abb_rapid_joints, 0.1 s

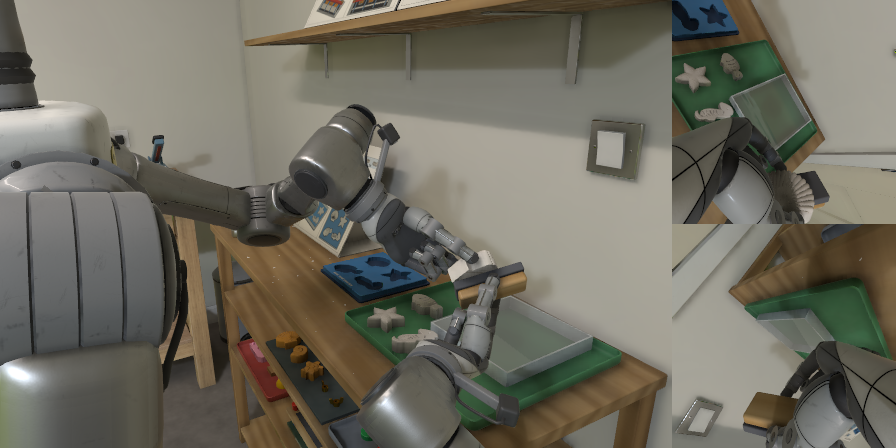R joints -9 8 3 128 -126 37 -31, 536 -175 188, 76 27 60, 51 34 -79, 19, tips 15 28 133, 16 78 135, 7 49 68, -11 46 60. L joints 59 21 -42 119 -144 94 -16, 531 -137 218, 33 -89 -32, -55 -46 70, 31, tips 13 -18 134, 16 -82 135, 7 -49 67, -11 -46 60. Torso joints 733. Base. Camera 55 -554 480, 51 80 -31, 83 -55 -4
T_ROB_R: MoveAbsJ [-9.5,7.7,3.3,127.8,-126.4,37.2,-30.5], vmax, fine, tool0;
T_ROB_R: g_MoveTo 19.0;
T_ROB_R: Set_thumb [14.9,28.1,133.4];
T_ROB_R: Set_index [15.8,77.7,135.4];
T_ROB_R: Set_middle [6.8,48.8,67.8];
T_ROB_R: Set_ring [-11.0,46.2,60.5];
T_ROB_L: MoveAbsJ [59.0,20.7,-42.0,119.1,-143.9,93.6,-16.4], vmax, fine, tool0;
T_ROB_L: g_MoveTo 31.0;
T_ROB_L: Set_thumb [13.3,-18.2,133.6];
T_ROB_L: Set_index [16.0,-81.9,135.3];
T_ROB_L: Set_middle [6.8,-48.8,67.4];
T_ROB_L: Set_ring [-11.0,-46.4,60.4];
Set_torso [733.3];
Set_base [0.0,0.0,0.0];

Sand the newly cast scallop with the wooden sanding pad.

T_ROB_R: MoveAbsJ [-9.0,7.1,3.6,128.1,-127.3,38.2,-29.9], vmax, fine, tool0;
T_ROB_R: g_MoveTo 4.0;
T_ROB_R: Set_thumb [24.9,57.1,123.4];
T_ROB_R: Set_index [20.6,44.0,123.5];
T_ROB_R: Set_middle [6.8,49.0,68.5];
T_ROB_R: Set_ring [-10.9,46.2,60.9];
T_ROB_L: MoveAbsJ [61.4,19.0,-41.8,112.9,-143.3,91.1,-18.6], vmax, fine, tool0;
T_ROB_L: g_MoveTo 16.2;
T_ROB_L: Set_thumb [21.3,-52.2,124.6];
T_ROB_L: Set_index [20.4,-47.5,124.6];
T_ROB_L: Set_middle [6.8,-48.1,67.6];
T_ROB_L: Set_ring [-11.0,-45.6,61.1];
Set_base [0.0,0.1,0.0];
